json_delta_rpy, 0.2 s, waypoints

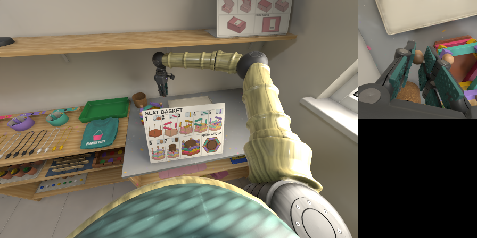R 854 -175 149, 0 -1 -100, -79 61 0, 17. Base. Head -20 47. Camera 125 -28 656, 64 -23 -73, -34 -94 0

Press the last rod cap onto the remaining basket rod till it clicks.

{"arm": {"position": {"x": -0.7, "y": 55.3, "z": 2.6}, "rotation": {"roll": 0.5, "pitch": -0.2, "yaw": -1.0}, "grip": 0.00}}
